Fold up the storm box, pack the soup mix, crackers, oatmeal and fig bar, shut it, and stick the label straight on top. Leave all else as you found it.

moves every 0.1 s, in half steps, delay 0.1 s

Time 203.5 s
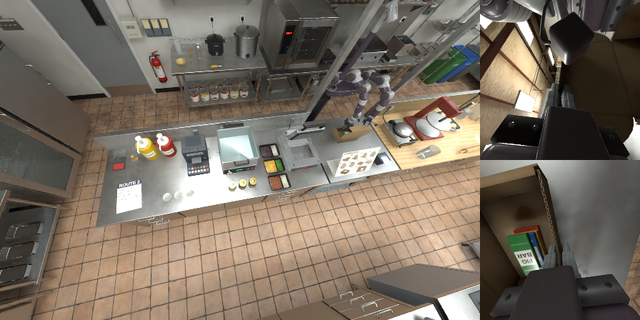C563 R834873546500600499479501598027e814754572 L862832521432487427505597477009e895774577

R449412499501470502500 L495476504553502512507
R449454492499446504500 L498474507554500511515
R449478488498432505500 L519466517563500512500
R451484487495428504503 L540458531571502516510
R452486489495426504500 L557448544568502515500
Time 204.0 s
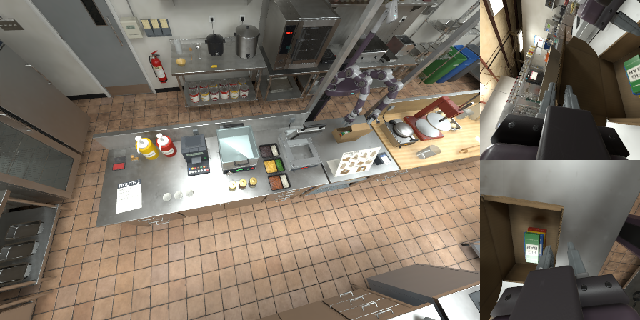C563 R822857544500600498443502582033e805738573 L864825524432517428494596528030e895751580

R452486489495426504500 L566444545566500513505
R454488488495428504500 L565468528563488512500
R453490487495428504504 L558498510565478510500
R451490485496428506500 L552516499566472509500
R452490483495428504500 L552520493566470507500
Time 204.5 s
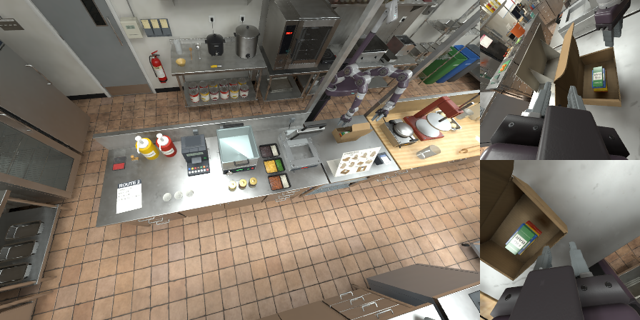C563 R810854541501600493405503530037e798734572 L880818531435547440477563574035e901729591

R452490485497428503500 L550522491566470507500
R451490487496428506503 L545524491564470508504
R451490485494426508500 L539524491566468507500
R449490482492424513500 L531522485561474506500
R450490479490424514500 L516522471539500502500
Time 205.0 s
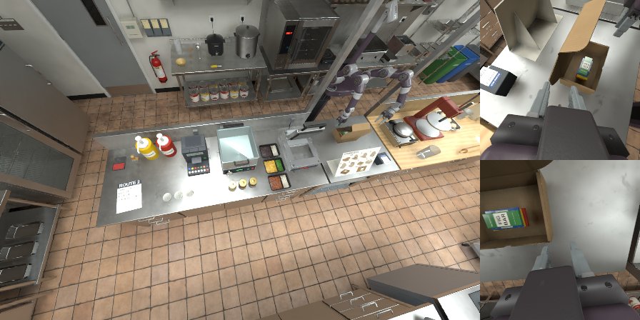C563 R798852536502600490406498465040e789731570 L892824528444573460451511587039e901727589

R450490477490422514500 L503524459515530499500
R451490475491424516500 L496524457504544499500
R451490475491424516500 L496520463499544498500
R453488474491424516500 L495510480497528499500
R453488474490424514500 L497502497498510501500
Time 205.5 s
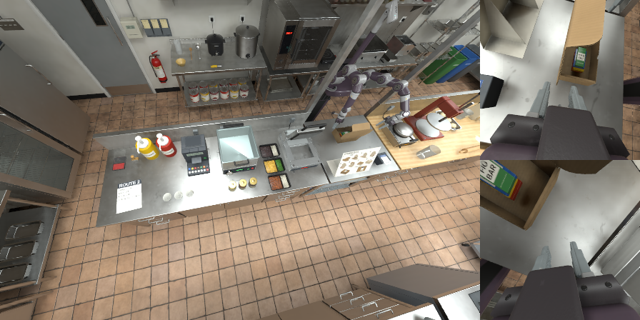C563 R786850530499598482451484414040e782729568 L893830518438577485477500597039e901745578

R454486471490424514500
R456484458488430515500
R469476411472458512500 L498498501
R482462360454488503500
R487446339446504497500
